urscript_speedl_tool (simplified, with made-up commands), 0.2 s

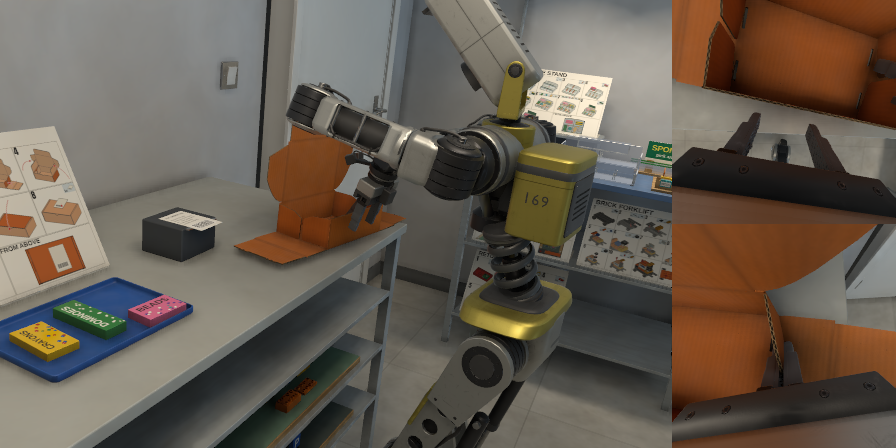R 93 522 1696, -49 86 12, 27 2 96, 2. L 110 475 1489, -24 95 20, 58 -3 82, 64. Base. Camera 540, 3 31 95, 100 -10 0

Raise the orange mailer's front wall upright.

right: speedl(in_tool([0.000, 0.000, 0.000, 0.00, 0.00, 0.00]), a=5)
right: rq_move(255)
left: speedl(in_tool([-0.019, -0.265, -0.021, -0.45, -0.02, -0.14]), a=5)
left: rq_move(155)
set_base([0.000, 0.000, 0.00])
